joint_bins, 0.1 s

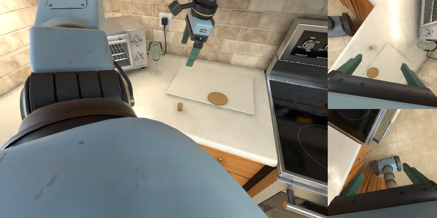R joints 97 13 -84 91 -83 98 -101, 422 4 253, 0 0 -100, 0 -100 0, 110. L joints -11 112 13 108 98 -95 2, 340 509 274, -10 26 -96, 33 92 22, 110. Torso joints 392. Camera 54 74 510, 29 64 -71, 91 -41 0

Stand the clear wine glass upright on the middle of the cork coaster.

128 128 128 128 128 128 128 255 130 126 121 131 117 128 119 255 128
